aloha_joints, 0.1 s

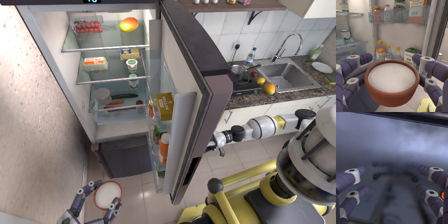R joints 72 45 -96 128 -4 3 62, 475 104 39, 4 99 -11, -18 11 98, 129, tips 29 -78 235, 29 77 235, -29 78 235, -29 -78 235. L joints -38 35 65 115 -43 88 -156, 343 624 84, 54 -84 -11, -84 -54 -1, 100, tips 29 63 234, 29 -62 234, -29 -75 234, -29 75 234. Torso joints 578. Camera 35 468 1023, 59 -26 -76, -33 -94 6
[-0.657, 0.610, 1.129, 2.014, -0.743, 1.535, -2.719, 0.50, 0.029, 0.063, 0.234, 0.029, -0.062, 0.234, -0.029, -0.075, 0.234, -0.029, 0.075, 0.234, 1.253, 0.789, -1.682, 2.233, -0.077, 0.050, 1.074, 0.64, 0.029, -0.078, 0.235, 0.029, 0.077, 0.235, -0.029, 0.078, 0.235, -0.029, -0.078, 0.235, 0.578]

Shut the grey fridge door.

[-0.676, 0.593, 1.163, 1.988, -0.715, 1.599, -2.734, 0.50, 0.029, 0.063, 0.234, 0.029, -0.063, 0.234, -0.029, -0.013, 0.222, -0.029, 0.013, 0.222, 1.249, 0.777, -1.680, 2.228, -0.078, 0.041, 1.072, 0.64, 0.029, -0.078, 0.235, 0.029, 0.078, 0.235, -0.029, 0.078, 0.235, -0.029, -0.078, 0.235, 0.579]
